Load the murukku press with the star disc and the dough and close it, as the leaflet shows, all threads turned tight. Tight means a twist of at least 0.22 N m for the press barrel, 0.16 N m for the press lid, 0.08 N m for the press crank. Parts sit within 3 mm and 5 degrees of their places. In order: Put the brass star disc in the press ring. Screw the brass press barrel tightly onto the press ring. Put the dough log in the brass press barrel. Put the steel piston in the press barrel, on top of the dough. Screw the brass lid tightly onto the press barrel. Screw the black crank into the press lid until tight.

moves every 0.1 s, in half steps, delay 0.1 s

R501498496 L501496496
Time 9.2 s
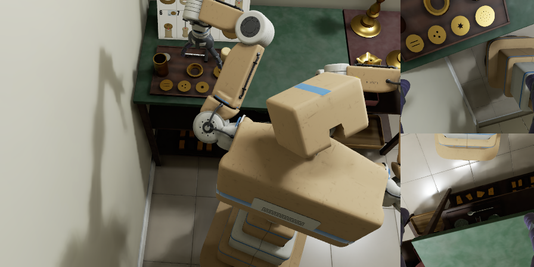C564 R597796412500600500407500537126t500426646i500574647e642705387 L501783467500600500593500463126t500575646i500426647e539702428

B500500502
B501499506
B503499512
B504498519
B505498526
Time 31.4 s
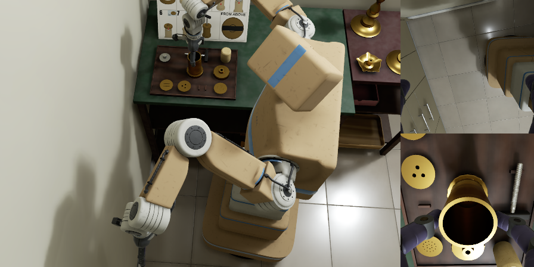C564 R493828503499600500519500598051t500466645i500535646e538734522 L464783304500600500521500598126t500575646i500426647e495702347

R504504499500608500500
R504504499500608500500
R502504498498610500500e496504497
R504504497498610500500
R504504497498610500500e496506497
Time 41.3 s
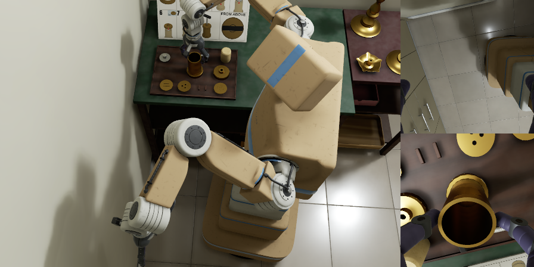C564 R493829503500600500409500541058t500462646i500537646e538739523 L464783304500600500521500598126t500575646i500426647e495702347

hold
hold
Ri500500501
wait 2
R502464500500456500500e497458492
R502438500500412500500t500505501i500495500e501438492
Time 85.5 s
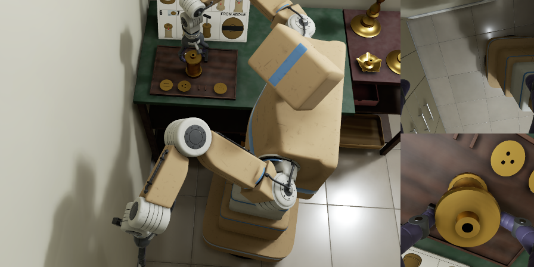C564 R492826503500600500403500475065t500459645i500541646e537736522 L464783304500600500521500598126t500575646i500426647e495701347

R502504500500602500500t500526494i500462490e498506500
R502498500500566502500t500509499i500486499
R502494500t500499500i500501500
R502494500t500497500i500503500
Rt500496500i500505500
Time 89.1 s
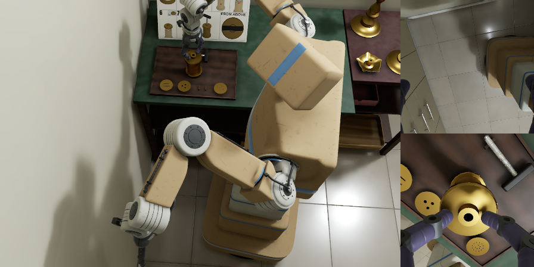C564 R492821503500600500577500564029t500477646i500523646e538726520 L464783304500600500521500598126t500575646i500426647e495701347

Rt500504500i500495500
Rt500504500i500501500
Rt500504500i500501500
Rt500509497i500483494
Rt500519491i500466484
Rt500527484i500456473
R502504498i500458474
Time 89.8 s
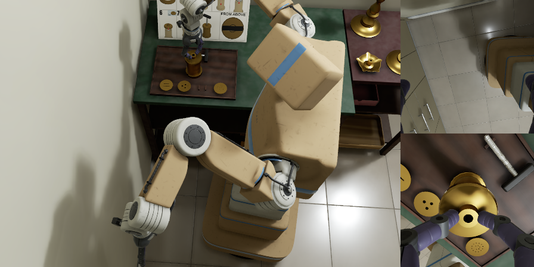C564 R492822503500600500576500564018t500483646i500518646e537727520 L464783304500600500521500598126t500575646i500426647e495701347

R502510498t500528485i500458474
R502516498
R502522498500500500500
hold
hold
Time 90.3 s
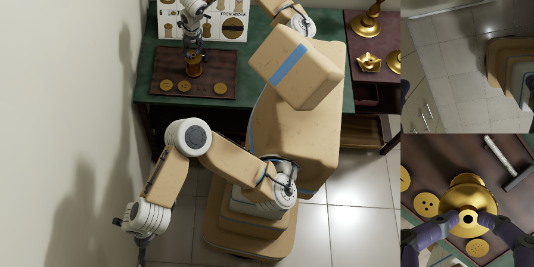C564 R492822503500600501577500564016t500484645i500518645e537728520 L464783304500600500521500598126t500575646i500426647e495701347

R504522499
hold
R504522499498506500500
R504522499498542500500
R504522499498582500500
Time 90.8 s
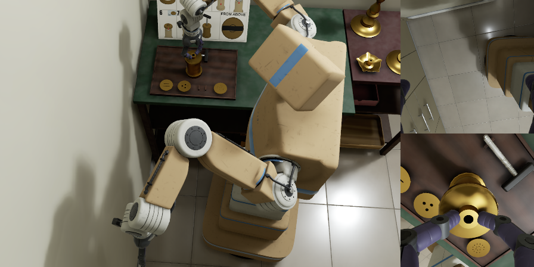C564 R492822503500600501580500560016t500485644i500518645e537728520 L464783304500600500521500598126t500575646i500426647e495701347

R504522499500602500500
R504522497500608500500
R504522497498606502500
R504522497498608502500e501520504
R504522497498608500500
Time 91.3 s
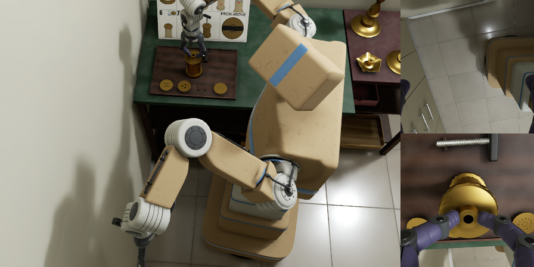C564 R492822503500600501596500473016t500484644i500518645e537732521 L464783304500600500521500598126t500575646i500426647e495701347

R502522498500606500500
R501522496500606500500e496518501
R501522496500606500500e494510497
R501522496498608500500e496514499
R501522496498608502500e498512500
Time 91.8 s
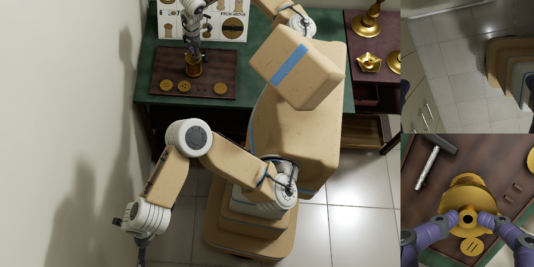C564 R492823503500600501534501406016t500484644i500517645e537733521 L464783304500600500521500598126t500575646i500426647e495701347

R500522498498608502500e498510500
R500522498498606500500e496512499
R500522498498608500500e496512499
R500522498498606500500e496512499
R500522498498608500500e498516502
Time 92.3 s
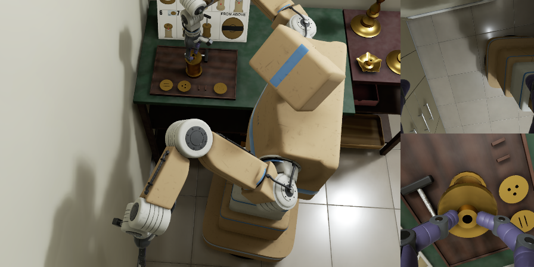C564 R492823503500600501442501419016t500483644i500516645e537733521 L464783304500600500521500598126t500575646i500426647e495701347

R500522498498608500500e496512499
R500522500498608502500e500510502
R502522500498604502500e500512502
R502522498498592502500
R502522498498576502500
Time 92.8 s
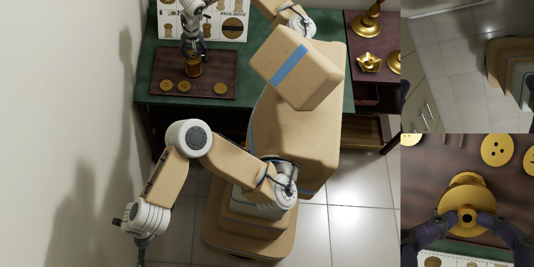C564 R492823503500600501400500498016t500483644i500516645e537733521 L464783304500600500521500598126t500575646i500426647e495701347

R504522501500554502500
R506522503500540502500e500512502
R506522503500530500500e498506500
R506522501498520500500e498502498
R506522501500514500500
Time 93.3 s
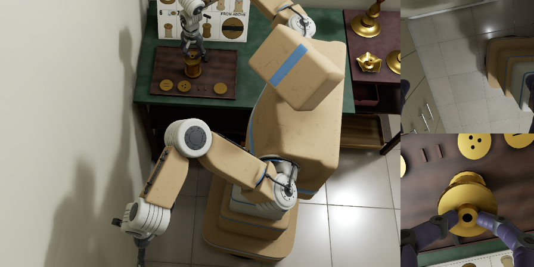C564 R491823502500600500407500535016t500483644i500517645e537734521 L464783304500600500521500598126t500575646i500426647e495701347

R506522503500512500500
R506522503500510500500
hold
hold
R506510501t500522490i500468484
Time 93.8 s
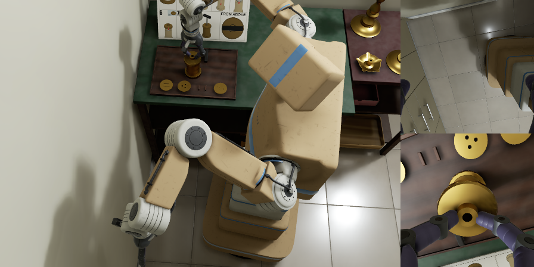C564 R491823502500600500409500541016t500483644i500517645e537733521 L464783304500600500521500598126t500575646i500426647e495701347

R506500501t500508497i500488496
R506498501t500499500i500501500
Rt500497500i500503500
hold
hold
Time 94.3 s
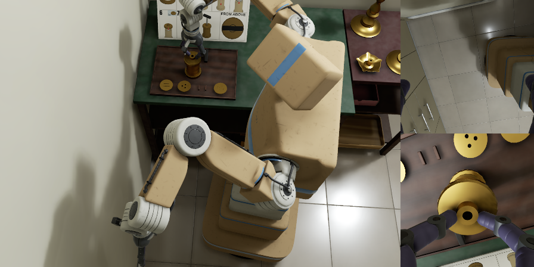C564 R492823503500600500409500542021t500481645i500519645e538733522 L464783304500600500521500598126t500575646i500426647e495701347

hold
R504496499500504500500t500501502i500503502
R508482511500522500500t500507498i500488497
R513468522500536502500t500515494i500476491e515484508
R513476524501516504500t500515494i500476490e522486513
R513492522501486506500t500493503i500509504e522494513
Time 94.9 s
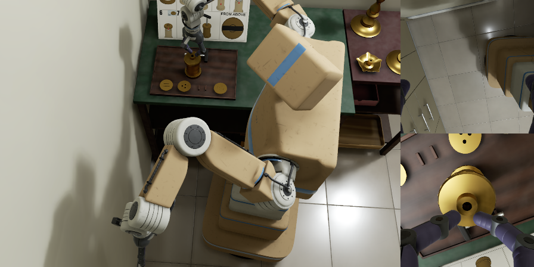C564 R493820505500600500416500554005t500488643i500509642e540731523 L464783304500600500521500598126t500575646i500426647e495701347

R513506524503462508500
R514508526503452510500t500491504
R511506519503464506500
R505502507500484502500
hold
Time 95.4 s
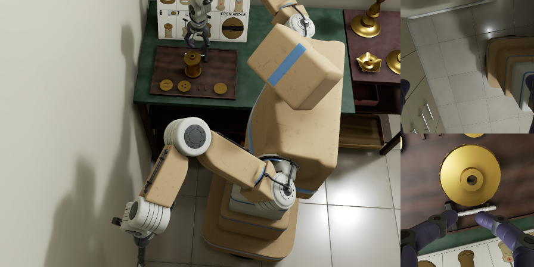C564 R496820512493600501405493530020t500481646i500517646e548731528 L464783304500600500521500598126t500575646i500426647e495701347

hold
R502498500500498500500
R507502509502484502500
R513506519503468504500
R513506522504448503500
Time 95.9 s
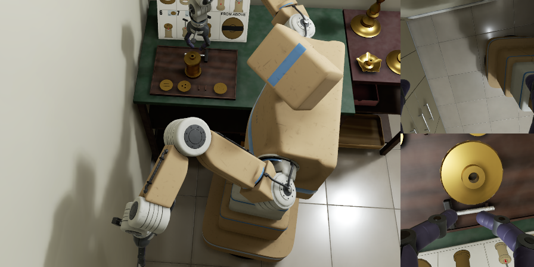C564 R496821513493600501403493524020t500481646i500518646e548732528 L464783304500600500521500598126t500575646i500426647e495701347

R511506521507432505500
R511506521509422507500
R513508522509420507500
R513510522511422505500
R513514522511422505500
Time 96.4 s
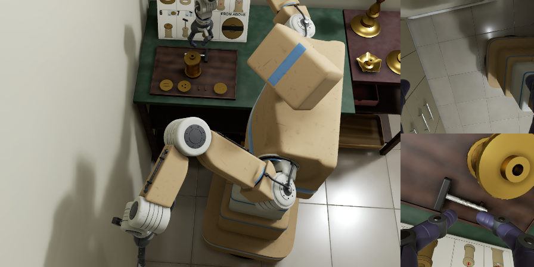C564 R499824519488599500407489464020t500481646i500518646e555734531 L464783304500600500521500598126t500575646i500426647e495701347

R513522519513422504500
R510530517513422506500e519528510
R508544511515420506500e511530507
R507552505515424506500
R504552501515428506500e498528502
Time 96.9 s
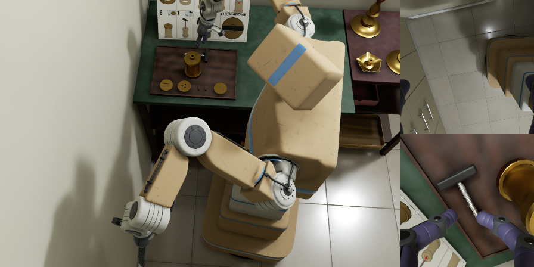C564 R501832524483599501453493412020t500481646i500518646e561739534 L464783304500600500521500598126t500575646i500426647e495701347

R504544499513440504500e498528498
R502524498508464503500
hold
hold
hold
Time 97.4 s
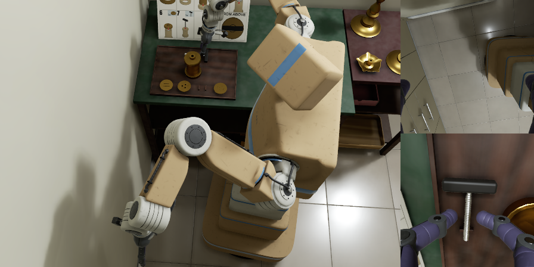C564 R501841525480598502494500400020t500481646i500518646e561743534 L464783305500600500521500598126t500575646i500426647e495701347

R503514496500502500500
R503532496498504500500
R503540496
R502538498
R502522498
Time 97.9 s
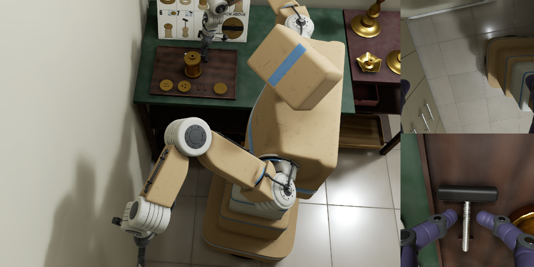C564 R501847524480598501492500400020t500481646i500518646e559746533 L464783304500600500521500598126t500575646i500426647e495701347

R502506498
hold
R502500498
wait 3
R504498497t500505500i500496500
hold
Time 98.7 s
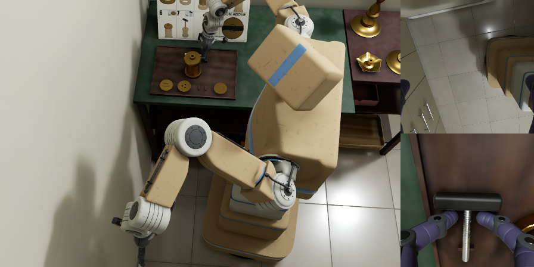C564 R501850524479598502492500400020t500481646i500518646e558747533 L464783304500600500521500598126t500575646i500426647e495701347

Rt500505500i500495500
Rt500505500i500495500
Rt500505500i500495500
Rt500505500i500495500
Rt500501500i500499500
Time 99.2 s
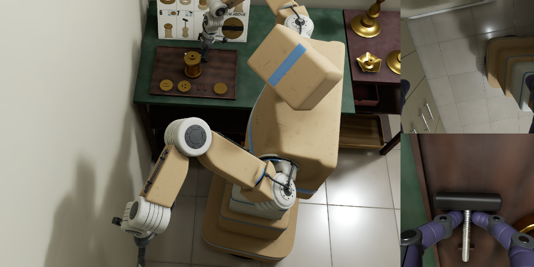C564 R501850524479598502492500400008t500487646i500512647e558747533 L464783304500600500521500598126t500575646i500426647e495701347

Rt500506497i500492496
Rt500511495i500485493
Rt500513494i500481491
Ri500482491
Rt500513494
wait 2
R502492498
R502482498
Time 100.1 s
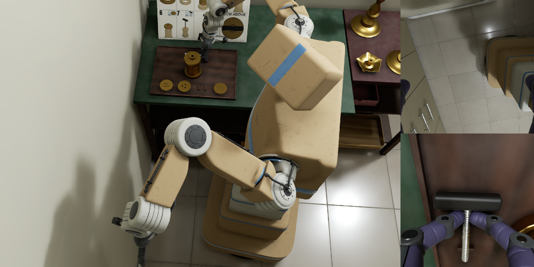C564 R501850524479598501492500400004t500489646i500510646e559747533 L464783304500600500521500598126t500575646i500426647e495701347

R502462498t500511495i500485493
R502446498t500507497i500491496
R502438498492508503500t500505498i500493497
R500440500480520505500t500507497i500490496
R502452502468530504500t500508497i500488495
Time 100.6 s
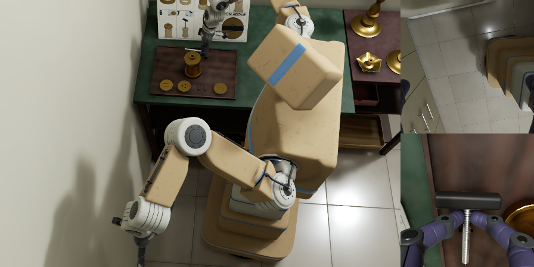C564 R501841524478598500490497401005t500489646i500511646e563744534 L464783304500600500521500598126t500575646i500426647e495701347

R502460502458538503500t500510496i500486494
R502464502454542502500t500511495i500484493
R500464500455540498500t500512495i500482492
R499462496453540496500t500512494i500482491
R497460490453538494500
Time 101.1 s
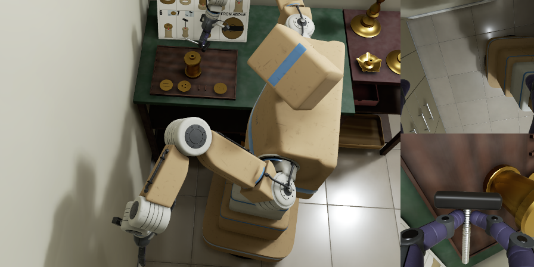C564 R501830524472592473459464416004t500489646i500510646e572743536 L464783305500600500521500598126t500575646i500426647e495701347

R496460486452538490500
R496460484452536486500
R494464483452532484500
R493466481451530482500e475502497
R493466477451528480500e475502495
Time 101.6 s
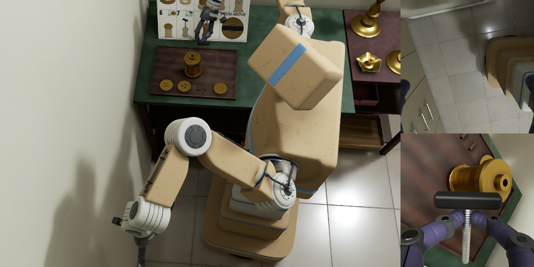C564 R500820521467577446432441457003t500490645i500510646e572744536 L464783305500600500521500598126t500575646i500426647e495701347

R491464475451528478500
R490464473450526474500
R490462471450524474500
R490462469450520472500
R490464469450516470500
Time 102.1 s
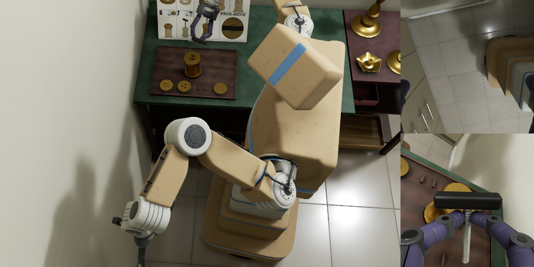C564 R497811514465555424414448502003t500490645i500510646e567747535 L464783305500600500521500598126t500575646i500426647e495701347

R488468471451514468500
R491472475451512468500
R493474477451510466500
R495478476453506466500
R493478475466502474500
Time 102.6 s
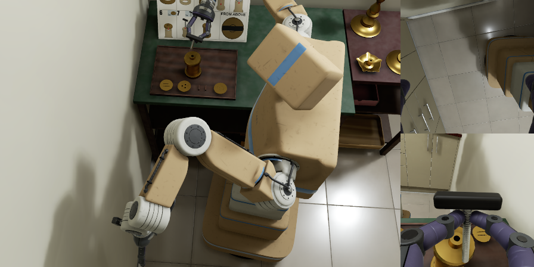C564 R494803508466527410406483530003t500490645i500510646e557752532 L464783305500600500521500598126t500575646i500426647e495701347

R493480475482500488500t500510495i500485493
R495486480t500506497i500491496
Rt500505498i500492497
R503496496500500500500
Ri500492497
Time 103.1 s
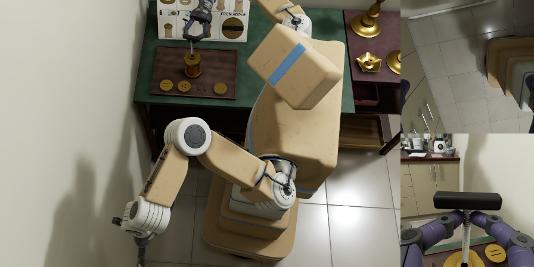C564 R492800504468515406405500532005t500489646i500510646e552755530 L464783304500600500521500598126t500575646i500426647e495701347

R503498496
R503508496498500502500
R503518496496500503500
R503522496
R503518494
R503508496t500507497i500490496
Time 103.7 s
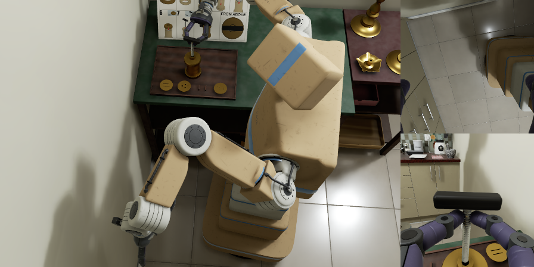C564 R492803503468513406405500532005t500489646i500510646e551758529 L464783305500600500521500598126t500575646i500426647e495701347

R503502496t500508497i500488495
Rt500509497i500486494
Rt500510496i500484493
Rt500508497i500487495
R501498496t500502499i500495499
R502496498502500500500t500499500i500501500
R507496507510500497500t500497500i500503500
R511494519519500493500t500495500i500505500
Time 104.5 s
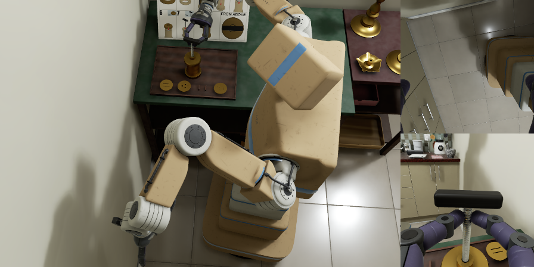C564 R492804504468513406405500532006t500489646i500511647e551758528 L464783305500600500521500598126t500575646i500426647e495701347

R514490528527500492500t500485500i500515500
R514484530531500494500t500475500i500525500
R511472521534494510500t500469500i500532500
R507460507538484527500
R504452499542476541500
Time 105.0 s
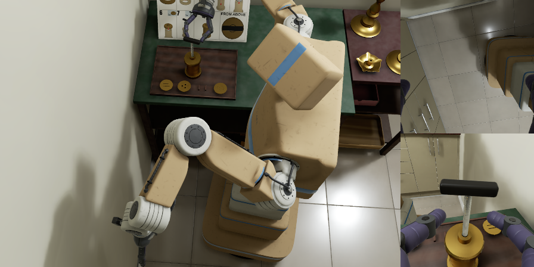C564 R494802511469535412405494531056t500462646i500536647e555748532 L464783305500600500521500598126t500575646i500426647e495701347

R504448497544470545500t500496500
R504448497546466542500
R503452496544466541500
R501460490544462541500
R502472488543460537500e499466494
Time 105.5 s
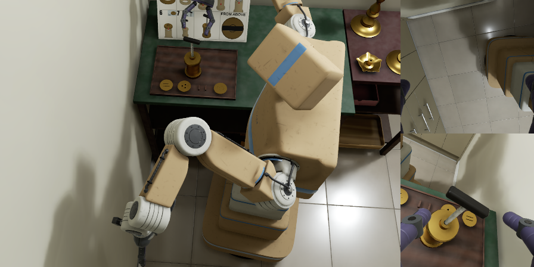C564 R495791512473558423412453495082t500451646i500549647e563733534 L464783304500600500521500598126t500575646i500426647e495701347

R502480486543456535500e493472493
R502486484541454533500e493476493
R501490480540452531500
R503494477540450529500
R503494475540448525500
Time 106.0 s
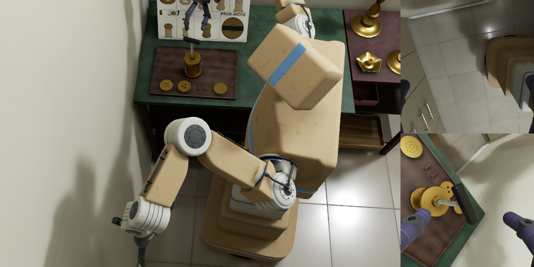C564 R495787509479577440443440444082t500451646i500549647e564726532 L464783305500600500521500598126t500575646i500426647e495701347

R503496475537446523500
R501496476537444521500
R501496478537444517500
R501496476536442515500
R503498475534440512500e468460472
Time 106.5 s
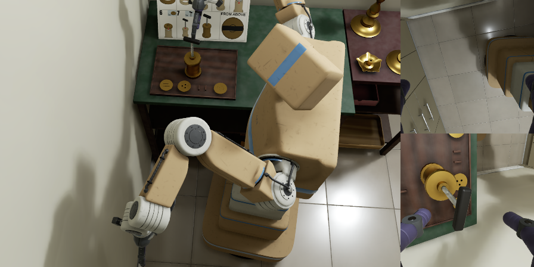C564 R495787504487591461492460409082t500451646i500549647e560718529 L464783305500600500521500598126t500575646i500426647e495701347

R503498475534438510500
R503496477533438506500
R503498479531438502500
R501500480528438500500
R500506486526442499500
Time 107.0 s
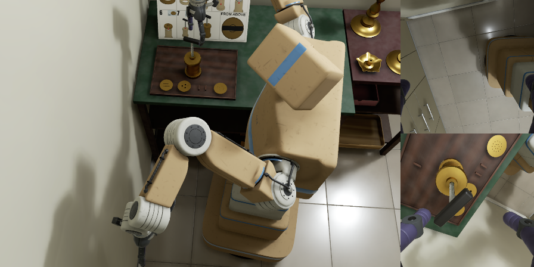C564 R496788499495599485547489412082t500451646i500549647e552708521 L464783304500600500521500598126t500575646i500426647e495701347

R503510492524450497500
R503506496514470496500
hold
R502498500500498500500e495494493
hold
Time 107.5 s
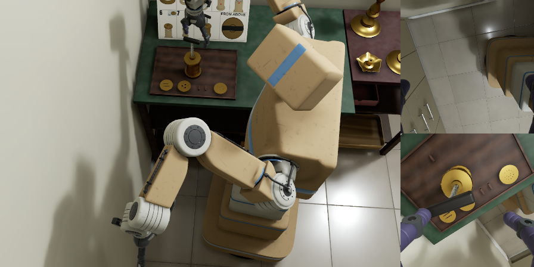C564 R495789498500600500574500433082t500451646i500549647e546705515 L464783304500600500521500598126t500575646i500426647e495701347

hold
R500502482
R496508466
R495514460
R496520466
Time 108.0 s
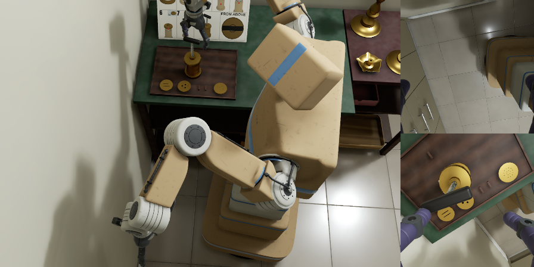C564 R495791495500600500575500434082t500451646i500549647e544704513 L464783304500600500521500598126t500575646i500426647e495701347

R499526480
R501528494
R499518508e491522507
R497506521e495522511
R502500530
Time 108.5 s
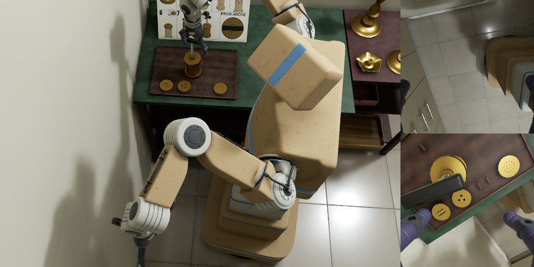C564 R493797491500600500575500434082t500451646i500549647e540708513 L464783304500600500521500598126t500575646i500426647e495701347

R509498537
R523498539
R535498536
R547498522
R553500505
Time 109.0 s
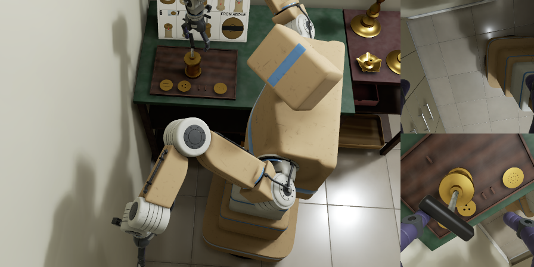C564 R497797500500600500575500434082t500450646i500549647e546710518 L464783304500600500521500598126t500575646i500426647e495701347

R551498485
R544498468
R528498454
R511500448
R489500449e464486470
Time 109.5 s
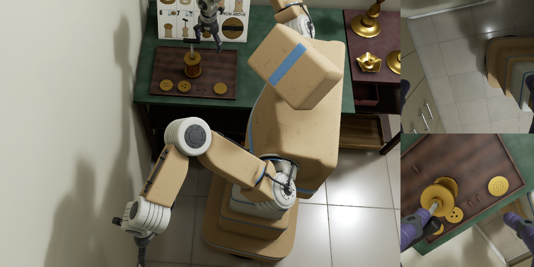C564 R508798495500600500575500433083t500450646i500549647e552711522 L464783304500600500521500598126t500575646i500426647e495701347

R472498453
R458498469t500501500
R452500486t500501499
R455500510
R461498527
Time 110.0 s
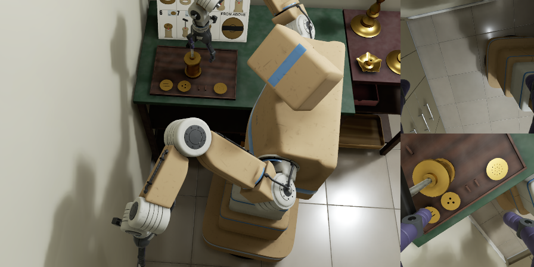C564 R500798486501600500575500433081t500452646i500549647e542709515 L464783304500600500521500598126t500575646i500426647e495701347

R473498542
R488500550t500498500
R511500551
R528498545t500498501
R542498531t500498501
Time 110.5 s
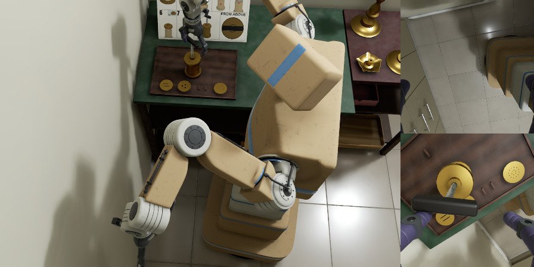C564 R494799497500600500575499434081t500451645i500549647e542711516 L464783304500600500521500598126t500575646i500426647e495701347

R550500514
R554500495e530498516
R549498477t500501500
R537498459t500502500
R520500449
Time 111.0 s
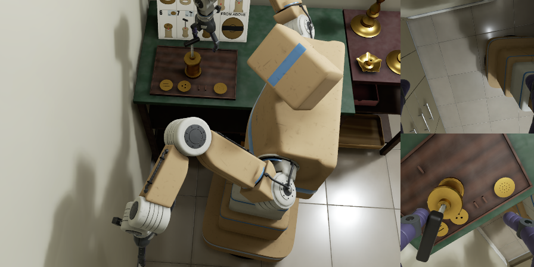C564 R506799499500600500575500434084t500448646i500549647e552711522 L464783304500600500521500598126t500575646i500426647e495701347

R499500446t500502500
R481500450t500502500
R465498460t500502500
R455498478
R451498498
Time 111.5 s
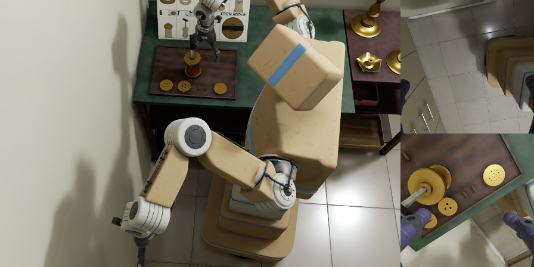C564 R504800487500600500575500433081t500451646i500549647e544710517 L464783304500600500521500598126t500575646i500426647e495701347

R454500518
R466500535
R480498547t500499500
R501498550t500498500e514500512
R518500548e522498517
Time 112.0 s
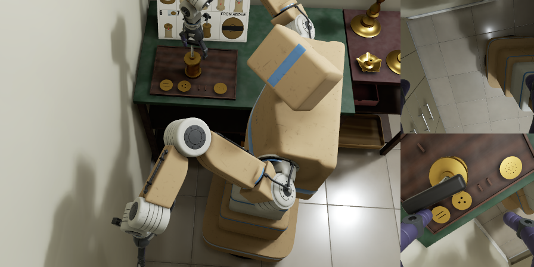C564 R493800493501600500575499434080t500452646i500549647e540711514 L464783304500600500521500598126t500575646i500426647e495701347

R537500537
R550500524
R553498505
R551498487
R542498468
